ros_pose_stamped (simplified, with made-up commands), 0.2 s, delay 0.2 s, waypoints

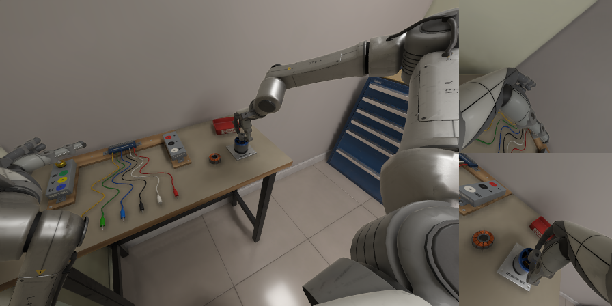R 634 -352 76, 0 0 -100, 100 4 0, 20, tips 16 26 122, 18 75 124, 7 48 69, -11 46 62. L 616 171 238, 81 -58 -9, -57 -81 15, 104, tips 9 10 133, 25 -112 135, 7 -113 135, -11 -113 131. Base. Head -27 41. Camera 130 -40 509, 67 -34 -66, -45 -89 0
right_pose: {position: {x: 0.6335, y: -0.3519, z: 0.0760}, orientation: {x: -0.691, y: -0.722, z: 0.001, w: 0.001}}
right_gripper: {position: 0.0196}
right_thumb: {thumb_x: 0.0156, thumb_y: 0.0259, thumb_z: 0.1222}
right_index: {index_x: 0.0176, index_y: 0.0755, index_z: 0.1235}
right_middle: {middle_x: 0.0070, middle_y: 0.0481, middle_z: 0.0691}
right_ring: {ring_x: -0.0108, ring_y: 0.0459, ring_z: 0.0616}
left_pose: {position: {x: 0.6163, y: 0.1708, z: 0.2384}, orientation: {x: 0.717, y: -0.172, z: 0.625, w: 0.256}}
left_gripper: {position: 0.1037}
left_thumb: {thumb_x: 0.0088, thumb_y: 0.0099, thumb_z: 0.1331}
left_index: {index_x: 0.0249, index_y: -0.1125, index_z: 0.1348}
left_middle: {middle_x: 0.0065, middle_y: -0.1125, middle_z: 0.1353}
left_ring: {ring_x: -0.0114, ring_y: -0.1132, ring_z: 0.1313}
base: {forward: 0.0000, left: 0.0000, turn_left: 0.000}
head: {pan: -0.471, tilt: 0.719}

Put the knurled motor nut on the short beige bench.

right_pose: {position: {x: 0.6328, y: -0.3508, z: 0.0760}, orientation: {x: -0.838, y: -0.546, z: 0.001, w: 0.003}}
right_gripper: {position: 0.0202}
right_thumb: {thumb_x: 0.0157, thumb_y: 0.0261, thumb_z: 0.1221}
right_index: {index_x: 0.0176, index_y: 0.0756, index_z: 0.1235}
right_middle: {middle_x: 0.0071, middle_y: 0.0471, middle_z: 0.0793}
right_ring: {ring_x: -0.0108, ring_y: 0.0433, ring_z: 0.0700}
left_pose: {position: {x: 0.6162, y: 0.1710, z: 0.2383}, orientation: {x: 0.716, y: -0.172, z: 0.626, w: 0.257}}
base: {forward: -0.0001, left: -0.0001, turn_left: 0.000}
head: {pan: -0.460, tilt: 0.714}
